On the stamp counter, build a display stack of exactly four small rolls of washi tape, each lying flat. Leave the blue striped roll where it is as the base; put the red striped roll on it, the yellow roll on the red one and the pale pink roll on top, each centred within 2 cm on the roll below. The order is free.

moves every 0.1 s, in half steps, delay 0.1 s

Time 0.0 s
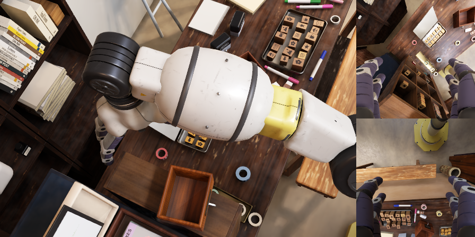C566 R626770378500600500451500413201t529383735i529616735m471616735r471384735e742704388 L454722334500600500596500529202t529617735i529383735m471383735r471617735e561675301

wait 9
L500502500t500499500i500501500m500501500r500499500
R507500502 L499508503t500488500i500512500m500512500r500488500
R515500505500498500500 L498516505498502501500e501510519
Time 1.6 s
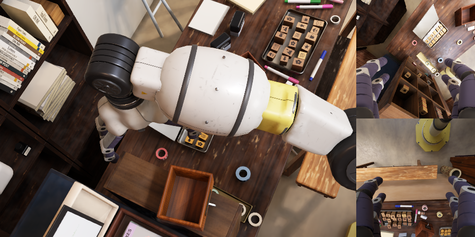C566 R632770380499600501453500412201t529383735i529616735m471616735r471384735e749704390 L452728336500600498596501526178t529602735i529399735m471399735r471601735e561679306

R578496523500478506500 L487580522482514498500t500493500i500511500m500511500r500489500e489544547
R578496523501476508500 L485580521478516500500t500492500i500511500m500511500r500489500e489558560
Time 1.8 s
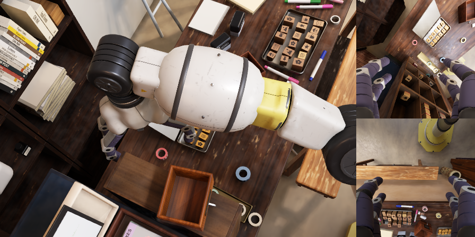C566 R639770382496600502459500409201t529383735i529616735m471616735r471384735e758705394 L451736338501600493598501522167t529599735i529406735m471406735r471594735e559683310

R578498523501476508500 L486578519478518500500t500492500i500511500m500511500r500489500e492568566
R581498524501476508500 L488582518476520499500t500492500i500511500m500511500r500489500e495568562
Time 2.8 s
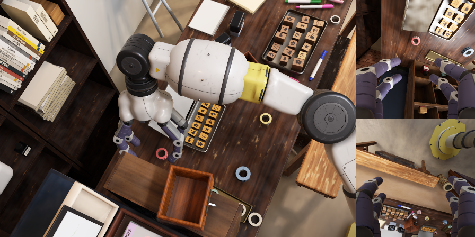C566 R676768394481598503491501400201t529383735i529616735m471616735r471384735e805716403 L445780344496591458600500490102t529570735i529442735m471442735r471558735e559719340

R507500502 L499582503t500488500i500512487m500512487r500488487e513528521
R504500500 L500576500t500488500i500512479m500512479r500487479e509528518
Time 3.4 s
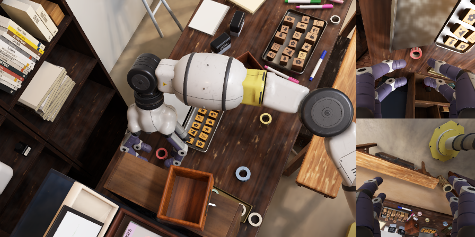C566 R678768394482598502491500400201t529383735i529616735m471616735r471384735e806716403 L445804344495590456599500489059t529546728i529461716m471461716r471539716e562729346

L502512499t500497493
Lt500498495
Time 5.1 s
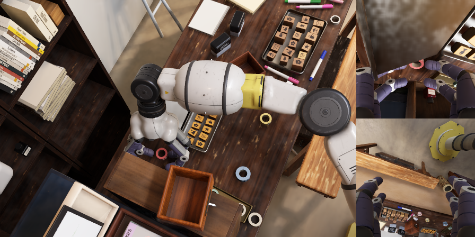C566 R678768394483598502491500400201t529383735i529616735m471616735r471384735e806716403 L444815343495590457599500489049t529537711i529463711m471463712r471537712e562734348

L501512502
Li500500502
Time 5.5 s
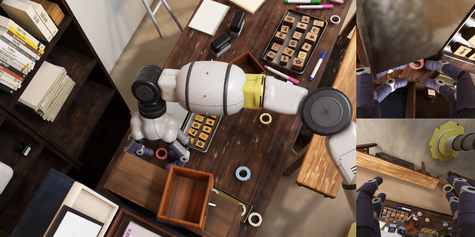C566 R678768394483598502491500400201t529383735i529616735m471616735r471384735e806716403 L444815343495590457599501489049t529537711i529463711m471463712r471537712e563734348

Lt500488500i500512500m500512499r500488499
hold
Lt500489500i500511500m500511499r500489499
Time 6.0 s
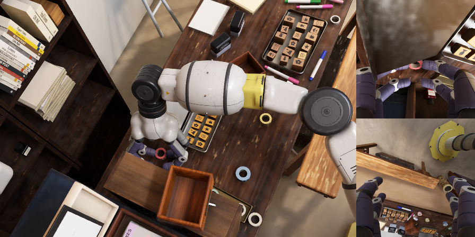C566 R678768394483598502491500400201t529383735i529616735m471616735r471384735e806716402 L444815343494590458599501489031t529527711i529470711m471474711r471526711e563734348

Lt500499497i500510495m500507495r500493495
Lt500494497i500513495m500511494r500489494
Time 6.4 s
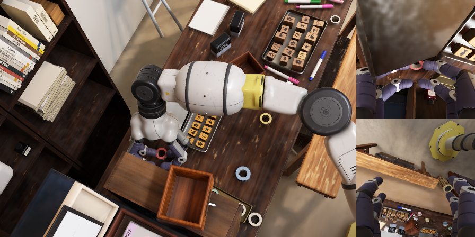C566 R678768394483598502491500400201t529383735i529616735m471616735r471384735e806716402 L444816343495590457599501489030t529529708i529473708m471481706r471519706e562734348

Lt500490498i500514496
Li500515496m500504500r500496500
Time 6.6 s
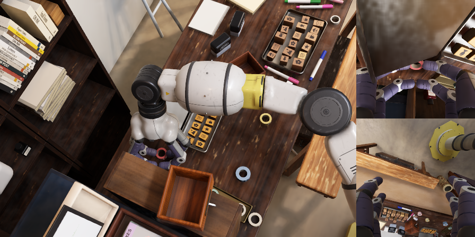C566 R678768394483598502491500400201t529383735i529616735m471616735r471384735e806716402 L445816343495590457599501489030t529529708i529473708m471486704r471513704e563734348

Lt500491498i500514496m500501501r500499501
Lt500493499i500512497m500498502r500502502
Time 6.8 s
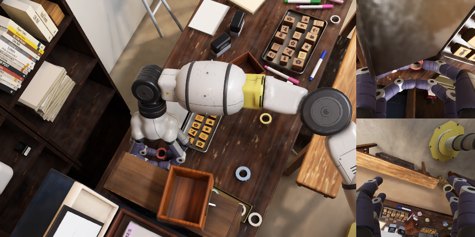C566 R678768394483598502491500400201t529383735i529616735m471616735r471384735e806716402 L445815343495590457599501489029t529528709i529473709m471488705r471512705e563734348

L499508498497500499500t500496499i500508498m500495502r500505502e499496496
Lt500497500i500506499m500494503r500506503e491480488
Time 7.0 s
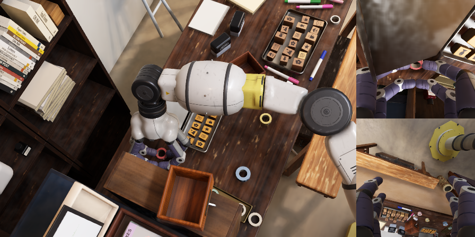C566 R678768394483598502491500400201t529383735i529616735m471616735r471384735e806716402 L445815343495590457599501489029t529528710i529473710m471488706r471512706e563734348

Lt500498500i500505499m500494503r500506503e489470483
Lm500495502r500505502e490466480
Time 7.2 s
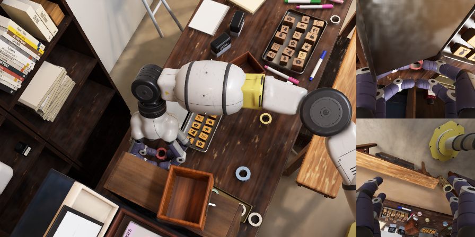C566 R678768394483598502491500400201t529383735i529616735m471616735r471384735e806716402 L445815343495590457599500489030t529529710i529473710m471483708r471516708e561729346

Lt500498500i500504499e490468480
Le487468479
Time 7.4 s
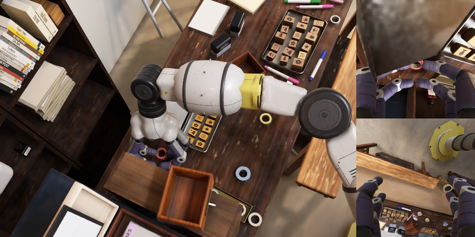C566 R678768394482598502491500400201t529383735i529616735m471616735r471384735e806716402 L445815343495590457599500489030t529529710i529473710m471481709r471519709e561727345

L499500498t500496500i500506499m500502499r500498499e490472480
L502490499t500495499i500509498m500504498r500496498e494478485
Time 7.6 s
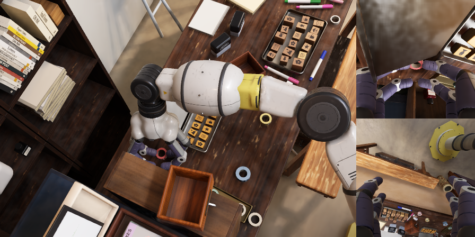C566 R678768394482598502491500400201t529383735i529616735m471616735r471384735e806716403 L445815343495590457599500489030t529529710i529473710m471480709r471520709e559723342

L504468499t500493498i500510497m500505498r500495498e499476487
L509444496t500496498i500507497m500501500r500499500e509470490
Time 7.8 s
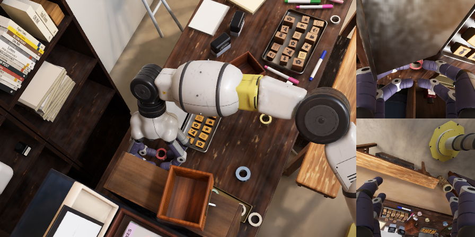C566 R678768394483598502491500400201t529383735i529616735m471616735r471384735e806716403 L445815343495590457599500489031t529529711i529473711m471481708r471518708e559721341

L529428491500494500500t500497499i500506498m500498501r500502501e525460492
L551432486500488500500t500498499i500505498m500496502r500504502e542456496
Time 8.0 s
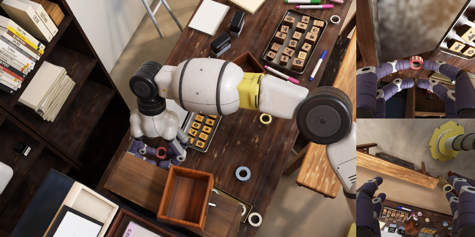C566 R678768394483598502491500400201t529383735i529616735m471616735r471384735e806716403 L445809342495590456599500489030t529529711i529473711m471484708r471516708e560718340

L572450482500478500500e552462505
L584470478499468498500e550474508
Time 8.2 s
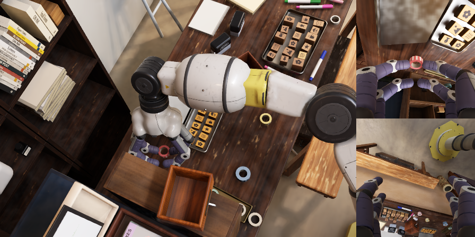C566 R678768394483598502491500400201t529383735i529616735m471616735r471384735e806716403 L451801341496590457600501493031t529529711i529473711m471482709r471518709e564712339

L582488478497464499500e540484510
L576498481497462497500e529492508
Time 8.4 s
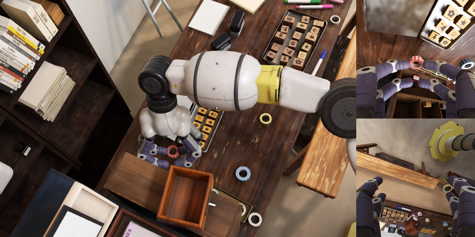C566 R678768394483598502491500400201t529383735i529616735m471616735r471384735e806716403 L460798339501590457600501504031t529530711i529473711m471480709r471520709e571708340

L571502483499462496500e522496506
L567500484499462496500t500496499m500501500r500499500e519498505
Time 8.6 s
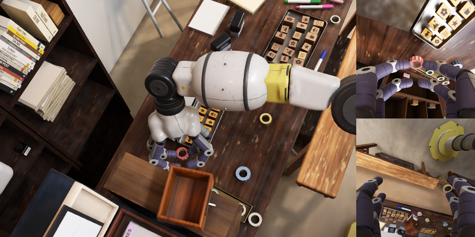C566 R678768394483598502491500400201t529383735i529616735m471616735r471384735e806716403 L468798336506590458598502518031t529530711i529473711m471480709r471520709e576707341

L566500487499462496500i500506498e517498506
L568502486498462494500e519496503
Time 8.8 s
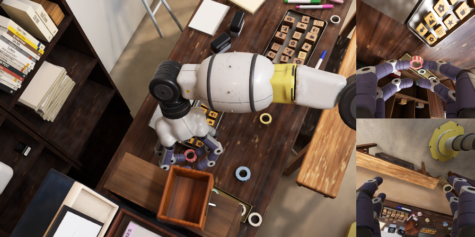C566 R678768394483598502491500400201t529383735i529616735m471616735r471384735e806716402 L478797334513590460594502535031t529530711i529473711m471480709r471520709e581705342

L565500485499464496500e520494503
L565502485499462496500e523494504
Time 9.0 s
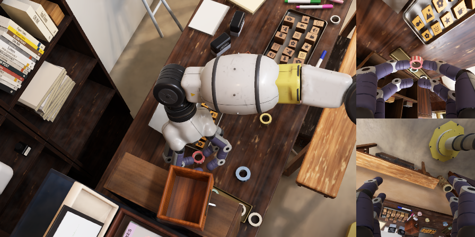C566 R678768394483598502491500400201t529383735i529616735m471616735r471384735e806716402 L483797333518590461590501544031t529529711i529473711m471481709r471519709e583705342

L568500488499462496500e527492504
L576502485499462496500e536490503
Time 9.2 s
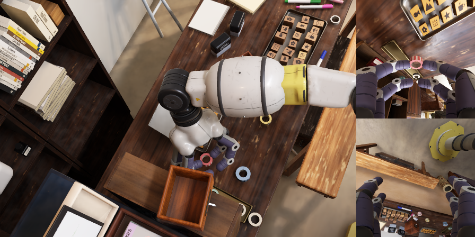C566 R678768394483598502491500400201t529383735i529616735m471616735r471384735e806716403 L490797332523590464583501556031t529529711i529473711m471481709r471519709e586704342

L583502482500464496500i500505498m500499500r500501500e546490503
L591504479500466496500t500497499e555490504
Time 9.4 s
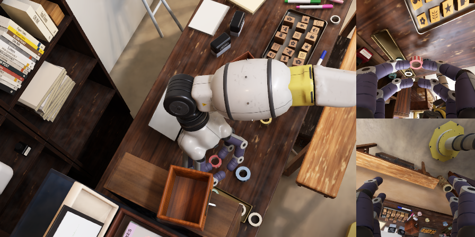C566 R678768394483598502491500400201t529383735i529616735m471616735r471384735e806716403 L499798331528590468574501567031t529529711i529473711m471481709r471519709e591703343

L586514479499476496500e561494506
L574524481497488497500e555500508
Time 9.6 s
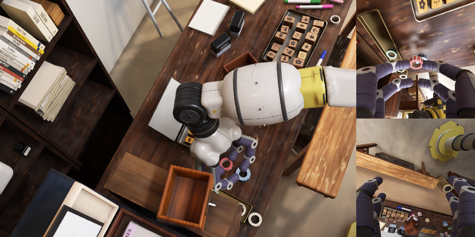C566 R678768394483598502491500400201t529383735i529616735m471616735r471384735e806716403 L509798329532591472565500576031t529529711i529473711m471480709r471520709e597701343

L546530491t500497498i500506497
L522530496t500496498m500501499r500499499
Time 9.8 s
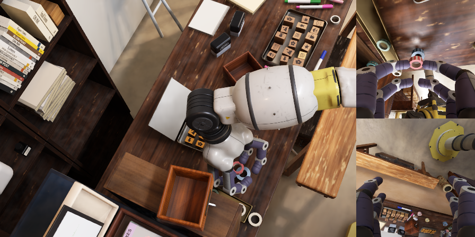C566 R678768394483598502491500400201t529383735i529616735m471616735r471384735e806716403 L517800326534590474561500579031t529530712i529473711m471480709r471520709e604701344

L506522498499500498500
L502512499t500497499m500499500
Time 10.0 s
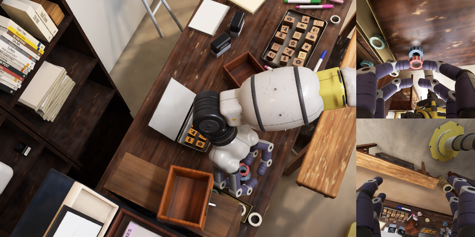C566 R678768394483598502491500400201t529383735i529616735m471616735r471384735e806716402 L519803326534590473561500579031t529530711i529473711m471480709r471520709e606702345

Li500505498m500499501r500500501
L500502500r500501501
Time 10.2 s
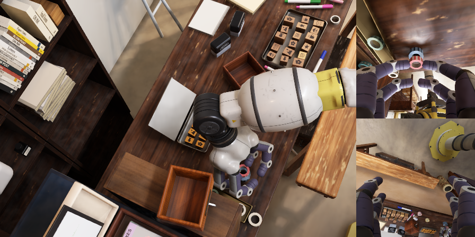C566 R678768394483598502491500400201t529383735i529616735m471616735r471384735e806716403 L520805326534590473561500579031t529530711i529473711m471480709r471519709e606703345

hold
hold
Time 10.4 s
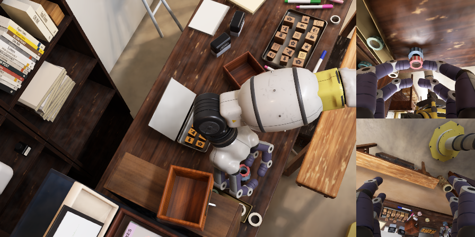C566 R678768394483598502491500400201t529383735i529616735m471616735r471384735e806716402 L520805326534590473561500579031t529530711i529473711m471480709r471520709e606703346

L500506500
L499514498
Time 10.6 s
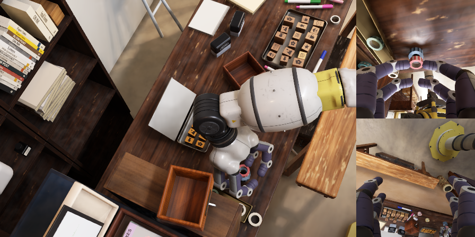C566 R678768394483598502491500400201t529383735i529616735m471616735r471384735e806716402 L520805326534590473561500579031t529530711i529473711m471480710r471520709e606703346

L499524498e493506503
L500526500e493506503
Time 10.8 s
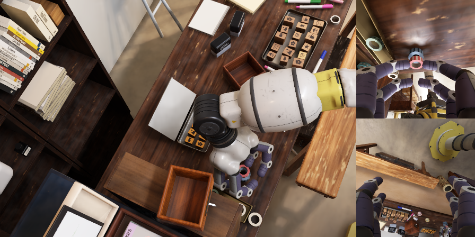C566 R678768394483598502491500400201t529383735i529616735m471616735r471384735e806716402 L520807326534590473561500579031t529530711i529473711m471480710r471520709e605704346

L500518500500500500500
L500508500
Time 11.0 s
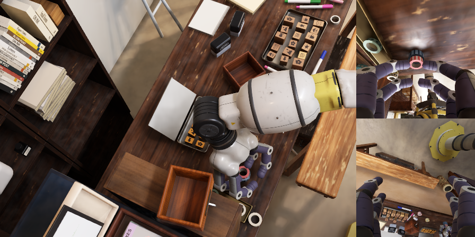C566 R678768394483598502491500400201t529383735i529616735m471616735r471384735e806716403 L520810325535590473561500579031t529530711i529473711m471480710r471520709e604704346

hold
Lm500501500
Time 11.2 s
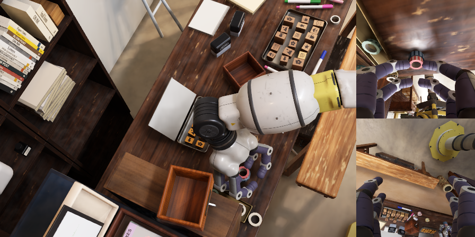C566 R678768394483598502491500400201t529383735i529616735m471616735r471384735e806716402 L520810325535590473561500579031t529529711i529473711m471480710r471520709e604704346

Li500506497m500501499r500499499
Lt500496498i500507497m500502499r500498499
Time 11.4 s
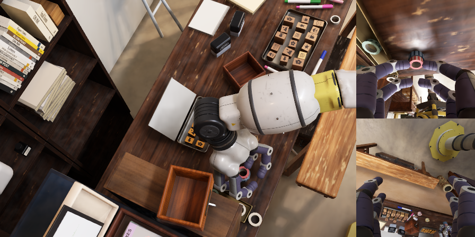C566 R678768394483598502491500400201t529383735i529616735m471616735r471384735e806716402 L520810325534590473561500579031t529529711i529473711m471480709r471520709e605704346

Lt500497499i500505498
Lt500499499i500502499m500500501r500500501
Lt500501501i500499501m500498501r500502501
Lt500503500i500497500m500495500r500505500
Lt500505500i500495500m500493500r500507500
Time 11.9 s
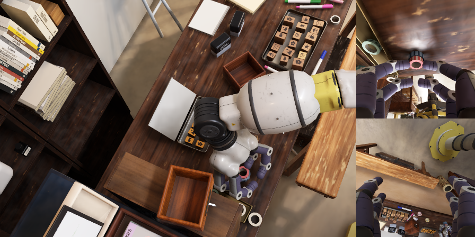C566 R678768394483598502491500400201t529383735i529616735m471616735r471384735e806716403 L519810325534590474561500579032t529530711i529473711m471480710r471520709e605704346

Lt500512506i500487504m500484502r500516502
Lt500508503i500490502
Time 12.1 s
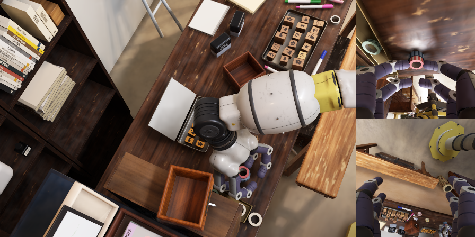C566 R678768394483598502491500400201t529383735i529616735m471616735r471384735e806716403 L519810326534590473561500579036t529533711i529471710m471477709r471523709e605705346

Lt500502500i500495501r500510502
Lt500497497i500500499
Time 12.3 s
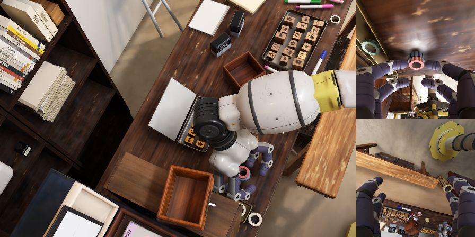C566 R678768394483598502491500400201t529383735i529616735m471616735r471384735e806716403 L520811325535590473561500579053t529541714i529462713m471465711r471535711e604705347

Li500501499
Lr500501500
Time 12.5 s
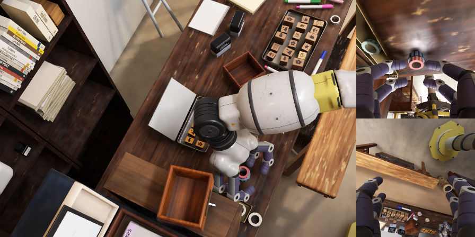C566 R678768394483598502491500400201t529383735i529616735m471616735r471384735e806716403 L520811325535590473561500579050t529538712i529462712m471464711r471536712e604705347

hold
Lm500499500
hold
Le496484489
Le489470478
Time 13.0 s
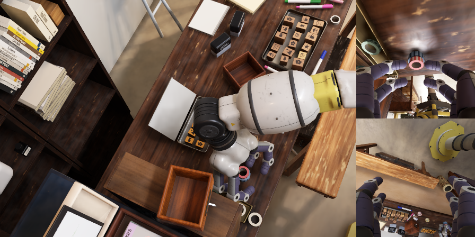C566 R678768394483598502491500400201t529383735i529616735m471616735r471384735e806716403 L520811325535590473561500579049t529537712i529462712m471463711r471537712e604705347

Le488464475
Le487464473
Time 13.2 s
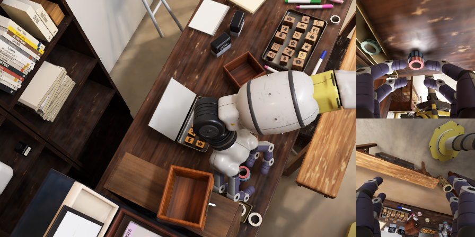C566 R678768394483598502491500400201t529383735i529616735m471616735r471384735e806716403 L520811325535590473561500579049t529537712i529462712m471463711r471537712e603700343

L500492500e493470477
L501482502e500480485
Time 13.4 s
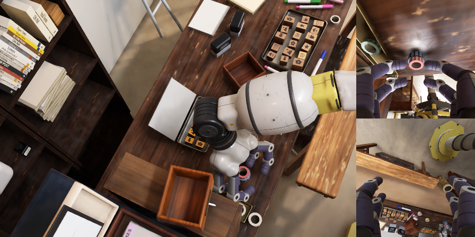C566 R678768394483598502491500400201t529383735i529616735m471616735r471384735e806716403 L520811325535590473561500579049t529537712i529462712m471463711r471537712e602697341

L507466517e512486491
L517456536e519480488
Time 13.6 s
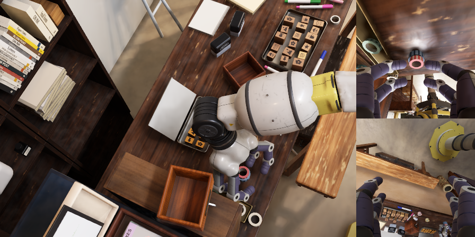C566 R678768394483598502491500400201t529383735i529616735m471616735r471384735e806716403 L520809326535590473561500579049t529537712i529462712m471463711r471537712e602696340

L531462561499500498500e518472480
L541476583499498496500e509474479
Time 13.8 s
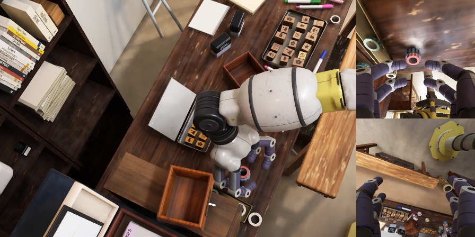C566 R678768394483598502491500400201t529383735i529616735m471616735r471384735e806716402 L521804329535590473561500579049t529537712i529462712m471463711r471537712e604694339

L545492596498496494500e501484487
L546500600498496494500e495496498
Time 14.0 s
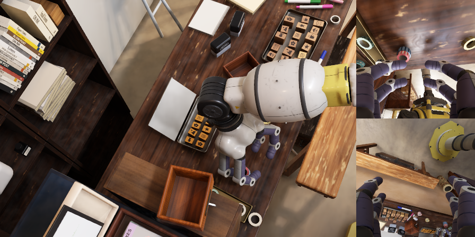C566 R678768394483598502491500400201t529383735i529616735m471616735r471384735e806716403 L526801338535590473560501580049t529537712i529462712m471463711r471537712e606691337

L547502602497496493500e493506505
L549504603499496492500e494518513
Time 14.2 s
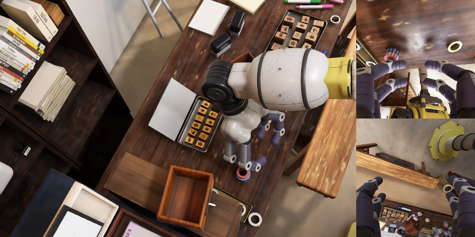C566 R678768394483598502491500400201t529383735i529616735m471616735r471384735e806716402 L531801348537588471560502580049t529537712i529462712m471463711r471537712e606691337

L543510593e495520515
L538516580502498495500e490512508
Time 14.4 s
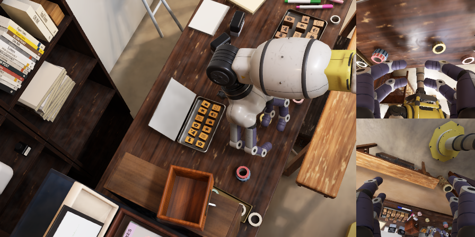C566 R678768394483598502491500400201t529383735i529616735m471616735r471384735e806716402 L536801360538587470559502581049t529537712i529462712m471463711r471537712e606693339

L527520556e489508504
R500500500 L515524533
